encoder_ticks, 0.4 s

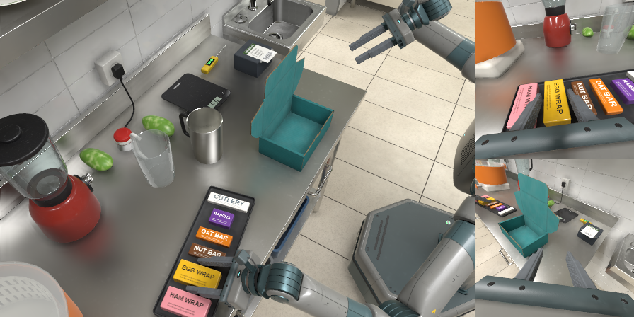R joints 85 38 -39 137 -107 101 56, 545 -116 206, 70 41 -59, 51 -86 0, 59. L joints 33 61 4 83 -122 66 -3, 710 716 29, 83 9 -55, 11 -99 0, 66. Torso joints 547. Base. Camera 460 981 968, 27 -55 -79, -91 -42 -1
3015,2480,1604,3606,825,3194,2682,59,2420,2743,2096,2996,664,2799,2017,66,547,0,0,2048

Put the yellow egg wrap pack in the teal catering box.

3014,2480,1603,3606,825,3194,2681,59,2415,2743,2098,2993,671,2795,2009,63,547,0,0,2048
